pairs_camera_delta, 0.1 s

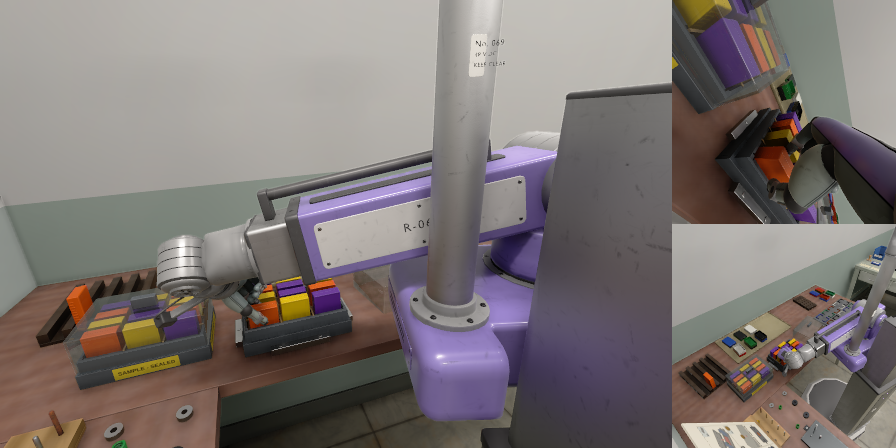R -147 172 620, 51 72 46, -30 -35 88, 12, tips 15 25 122, 15 72 123, 7 33 74, -7 28 69, -17 30 60. Base. Camera 441, -5 -94 -33

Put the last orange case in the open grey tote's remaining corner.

position x=+0 y=-6 z=-2 grip=+1 thumb thumb_x=+0 thumb_y=-1 thumb_z=+0 index index_x=+0 index_y=-1 index_z=+0 middle middle_x=+0 middle_y=+3 middle_z=+10 ring ring_x=-1 ring_y=+2 ring_z=+6 little little_x=-1 little_y=+1 little_z=+6 | base forward=+0 left=+0 turn_left=+0.0
